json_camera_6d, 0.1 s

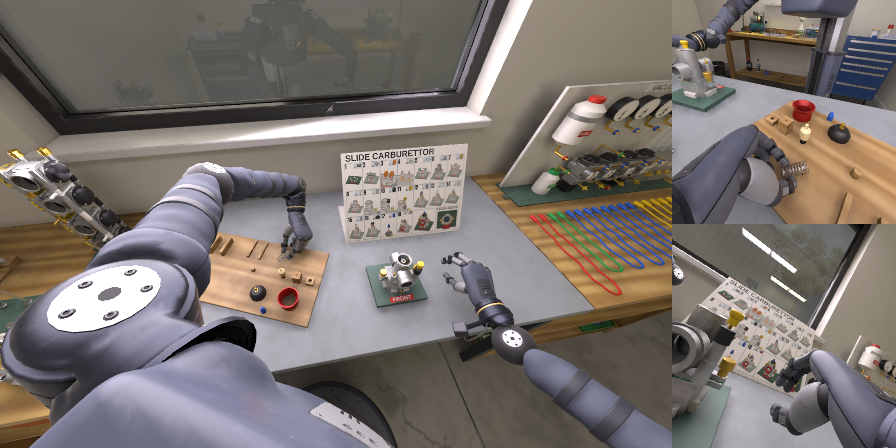R 317 128 637, -16 -5 99, 5 -100 -4, 23, tips 15 28 124, 24 66 125, 6 66 126, -10 40 66, -21 39 60. L -160 95 732, -46 85 27, -70 -53 48, 6, tips 15 -32 124, 16 -62 126, 6 -44 69, -10 -41 61, -21 -40 55. Base. Head 32 48. Camera 632, 0 -67 -74
{"right": {"position": [0.317, 0.128, 0.637], "rotation": [-0.985, -0.046, -0.163, 0.053, -0.998, -0.041], "gripper": 0.023, "thumb": [0.015, 0.028, 0.124], "index": [0.024, 0.066, 0.125], "middle": [0.006, 0.066, 0.126], "ring": [-0.010, 0.040, 0.066], "little": [-0.021, 0.039, 0.060]}, "left": {"position": [-0.160, 0.095, 0.732], "rotation": [-0.550, -0.034, -0.834, -0.697, -0.531, 0.482], "gripper": 0.006, "thumb": [0.015, -0.032, 0.124], "index": [0.016, -0.062, 0.126], "middle": [0.006, -0.044, 0.069], "ring": [-0.010, -0.041, 0.061], "little": [-0.021, -0.040, 0.055]}, "base": [0.000, 0.000, 0.000], "head": [0.566, 0.838]}

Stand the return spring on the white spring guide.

{"right": {"position": [0.317, 0.128, 0.637], "rotation": [-0.985, -0.046, -0.163, 0.053, -0.998, -0.041], "gripper": 0.023, "thumb": [0.014, 0.028, 0.124], "index": [0.023, 0.066, 0.125], "middle": [0.005, 0.066, 0.126], "ring": [-0.010, 0.040, 0.066], "little": [-0.022, 0.039, 0.060]}, "left": {"position": [-0.160, 0.093, 0.730], "rotation": [-0.551, -0.034, -0.834, -0.697, -0.531, 0.482], "gripper": 0.000, "thumb": [0.015, -0.037, 0.123], "index": [0.016, -0.058, 0.124], "middle": [0.006, -0.044, 0.069], "ring": [-0.010, -0.041, 0.061], "little": [-0.021, -0.040, 0.055]}, "base": [0.000, 0.000, 0.000], "head": [0.565, 0.838]}
